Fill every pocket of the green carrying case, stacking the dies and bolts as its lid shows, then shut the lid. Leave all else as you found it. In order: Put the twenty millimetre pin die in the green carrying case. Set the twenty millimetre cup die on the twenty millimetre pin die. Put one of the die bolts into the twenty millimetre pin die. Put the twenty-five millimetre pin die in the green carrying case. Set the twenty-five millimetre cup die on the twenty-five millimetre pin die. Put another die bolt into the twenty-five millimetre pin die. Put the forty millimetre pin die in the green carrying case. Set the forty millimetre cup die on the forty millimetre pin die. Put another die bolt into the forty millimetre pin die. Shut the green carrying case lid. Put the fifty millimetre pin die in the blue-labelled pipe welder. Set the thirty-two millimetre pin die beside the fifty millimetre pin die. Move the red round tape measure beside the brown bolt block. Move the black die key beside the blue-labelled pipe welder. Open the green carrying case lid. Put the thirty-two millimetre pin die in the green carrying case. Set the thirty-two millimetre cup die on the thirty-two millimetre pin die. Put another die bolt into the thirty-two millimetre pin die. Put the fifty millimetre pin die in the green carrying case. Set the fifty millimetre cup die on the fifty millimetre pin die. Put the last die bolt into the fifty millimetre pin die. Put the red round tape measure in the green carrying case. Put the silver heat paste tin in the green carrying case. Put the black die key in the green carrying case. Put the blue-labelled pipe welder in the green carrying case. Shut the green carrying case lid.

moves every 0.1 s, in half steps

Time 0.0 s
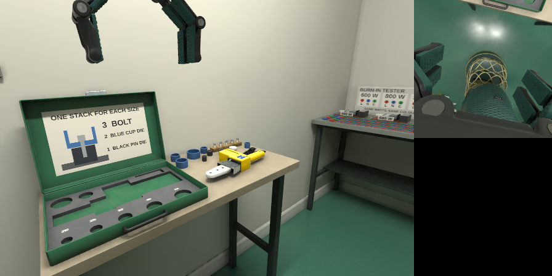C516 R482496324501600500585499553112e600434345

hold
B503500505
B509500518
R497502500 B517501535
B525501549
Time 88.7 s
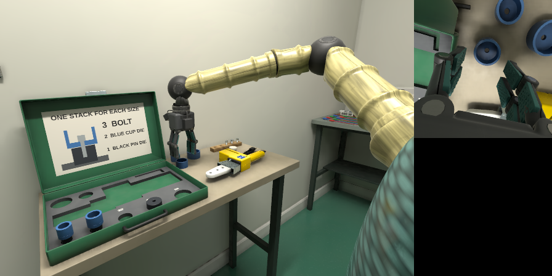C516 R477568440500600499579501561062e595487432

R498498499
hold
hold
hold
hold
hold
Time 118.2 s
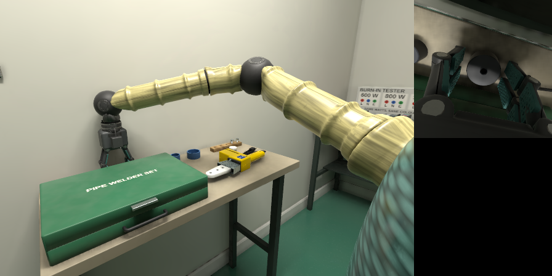C516 R421578422500600500579500561064e540501425

R501498498500500500460
R501498498500500500460
R500498500500500500490
R500498500500500500490
R498498499501500498490
hold
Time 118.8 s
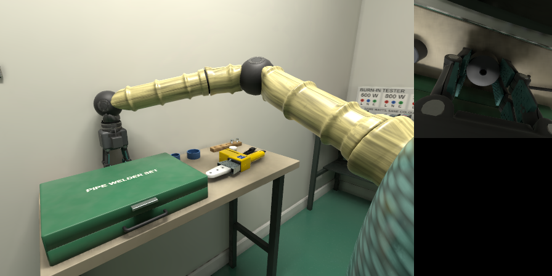C516 R421578422500600500579500561045e540501425

hold
hold
hold
R501500498
R501494498
R503472499
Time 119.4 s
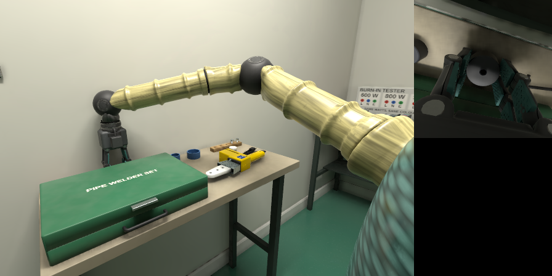C516 R421577422501600500579500561045e539501424

R506446501
R522420500e533468500
R544408501e550464506
R569416504e572464512
R589432505e589468518
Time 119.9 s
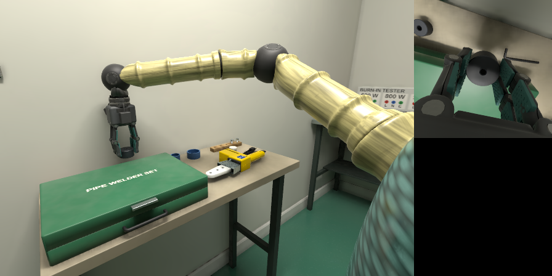C516 R430558423500600500579500561045e550492425

R601454507e600478524
R607470507e606488524
R612484507e609498524
R614492508e610504520
R614502508e611512518
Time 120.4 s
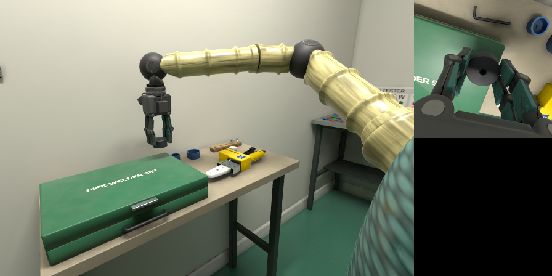C516 R463551425499600500579500561045e580489432

R612512507e609522517
R608530506e605532517
R601546507e597542516
R581568506e574546513
R558584504e552544512
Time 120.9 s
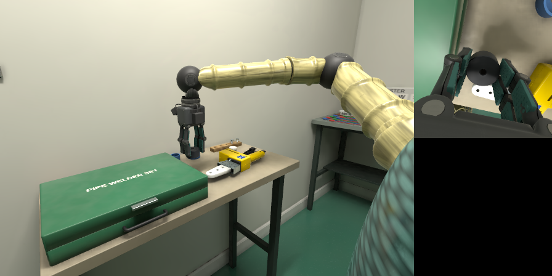C516 R489563427500600500579500561045e607498436

R531578500e524534510
R512560499e507524508
R503542499
R501532498
R501520498
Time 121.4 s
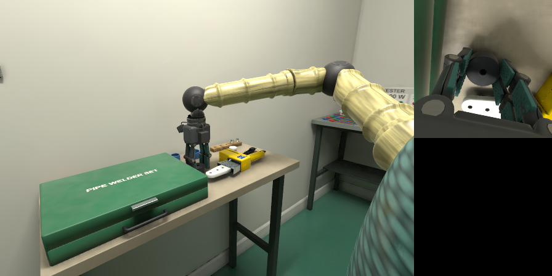C516 R492577427500600500579500561045e610505438

R500512500
hold
hold
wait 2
R498502499500500500517
hold
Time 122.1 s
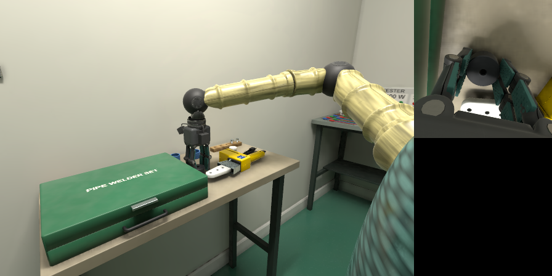C516 R492578427500600500579500561049e610505438

hold
hold
hold
hold
R501478498
R499456497
